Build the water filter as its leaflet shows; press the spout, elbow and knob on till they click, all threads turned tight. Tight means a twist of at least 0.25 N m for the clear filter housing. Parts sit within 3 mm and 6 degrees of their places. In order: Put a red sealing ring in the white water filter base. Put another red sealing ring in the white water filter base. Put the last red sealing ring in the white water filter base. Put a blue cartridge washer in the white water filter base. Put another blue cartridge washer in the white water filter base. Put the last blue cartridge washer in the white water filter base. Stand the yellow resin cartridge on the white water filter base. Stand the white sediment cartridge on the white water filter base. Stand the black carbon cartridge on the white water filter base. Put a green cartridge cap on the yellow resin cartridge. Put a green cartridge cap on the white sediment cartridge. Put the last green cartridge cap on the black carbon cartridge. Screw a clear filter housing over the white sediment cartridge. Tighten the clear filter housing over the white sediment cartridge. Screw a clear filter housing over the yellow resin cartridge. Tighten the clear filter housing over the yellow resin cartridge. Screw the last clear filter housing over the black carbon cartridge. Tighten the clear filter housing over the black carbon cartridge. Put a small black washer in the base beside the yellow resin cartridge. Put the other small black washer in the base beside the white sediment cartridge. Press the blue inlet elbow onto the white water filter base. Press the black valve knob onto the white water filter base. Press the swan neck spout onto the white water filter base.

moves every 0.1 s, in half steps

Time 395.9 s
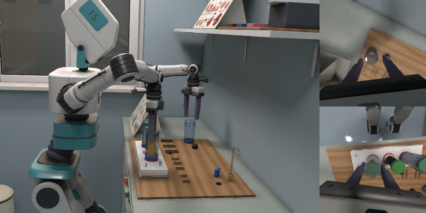C513 R495623617500600500511500599057e468538549 L547622715501600500563500422073e474565733

R504500502502604502500
R504500502502604502500e488476514
R504500502502606502500
R504500502500606500500
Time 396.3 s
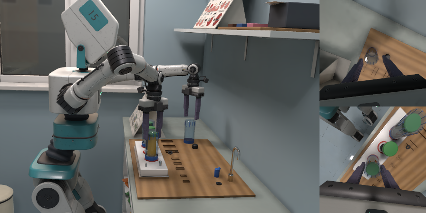C513 R495623617500600500585500553057e466532552 L547622715501600500563500422073e474566733

R504500500500604500500
R502500500500602500500
R502500500500592500500
R498502502500578502500e466440556
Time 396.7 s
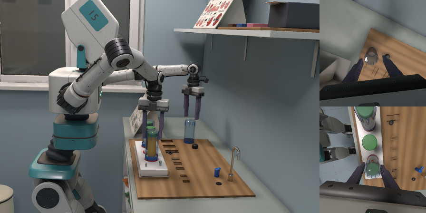C513 R495623617500600500598500480057e463527556 L547622715501600500563500422073e474566733

R500500502500564502500e450418586
R502498500498542504500e468450562
hold
hold
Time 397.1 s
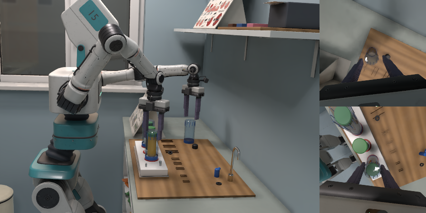C513 R495623618500600500589500454057e456516567 L547622715501600500563500422073e474566733

hold
R500498498500506502513 L496506504500498500500
L494512508
L496518506500498500500
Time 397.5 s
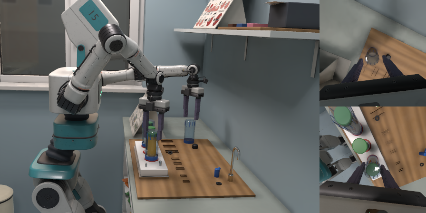C513 R495623618500600500589500454057e456516567 L546624716501600500564500423073e474566735

L498524500
L500534500
L500540500
L500536500
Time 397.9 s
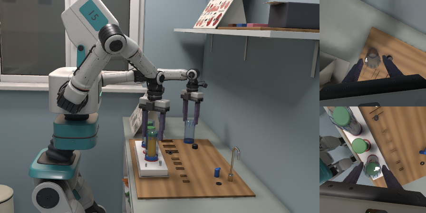C513 R495623617499600500587501451070e456516567 L546631716500600500564500423073e474570736

L500526500
L500514500
hold
hold
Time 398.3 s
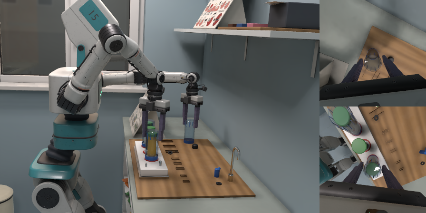C513 R495623617499600500587501451070e456516567 L546634716501600500564500423073e474571737

L500498500500500500478
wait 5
L500500500500500500492
hold
hold
hold
hold
R500502500
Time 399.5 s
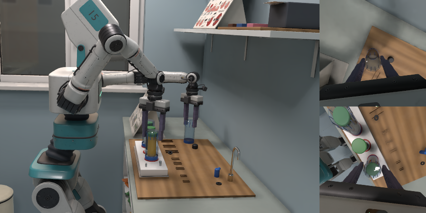C513 R495623617499600500587501451070e456516567 L546634716500600500564500423057e474571737

hold
hold
hold
R498482500 L494484490500488500500
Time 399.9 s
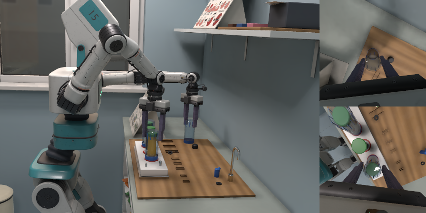C513 R495623617499600500587501451070e456516567 L546634716500600500565500424057e474571737

R498460500 L484464478500474500500
R502434498500498498500 L472444460500452500500
R510420494500492498500e480498472 L462436444500432500500
R538440480500468498500e518530452 L454434434500420502500
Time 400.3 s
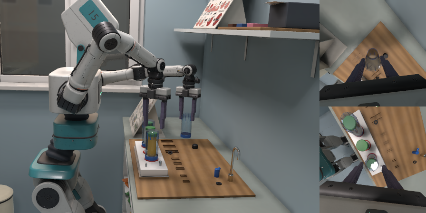C513 R497608616501600500590500457070e451514563 L539621706501600501591499458057e472566738

R570474466498446496500e550562440 L452436432498416502500
R586508458498436496500e560574450 L454440430498414500500
R586530458498434494466e558578458 L452442430498410500500e494458486
R582540460496436492500e554580464 L450442428498410502500
